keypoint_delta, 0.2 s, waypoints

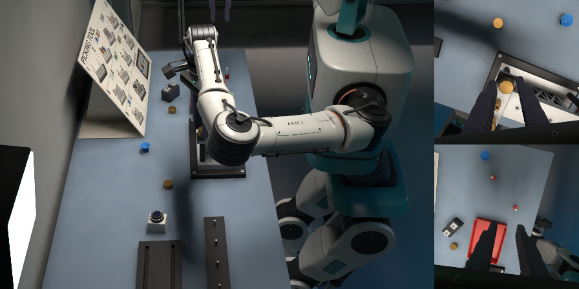R 20 752 1481, 0 100 0, 99 0 12, 32. L -25 834 1028, 0 100 0, -56 0 83, 34. Base. Camera 981, 1 65 76, 100 -2 0

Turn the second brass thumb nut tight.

R500500500 L501501500482500480518500520 B500500500
